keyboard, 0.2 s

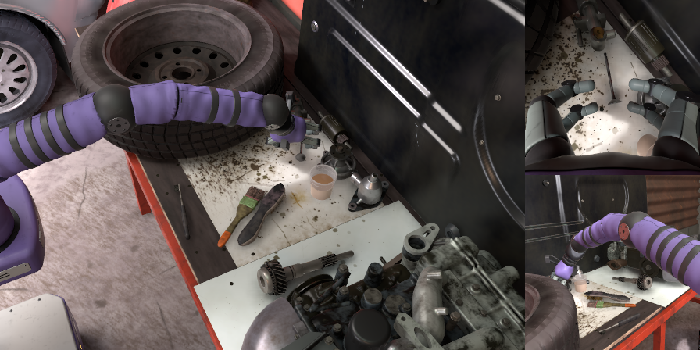R 97 998 1039, 30 82 50, 95 -20 -24, 42, tips 18 -29 130, 18 29 131, -18 29 130, -18 -29 131. Camera 1779, 0 74 68, 100 0 0

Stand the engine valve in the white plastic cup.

> f2 w1 i1 e1 j1
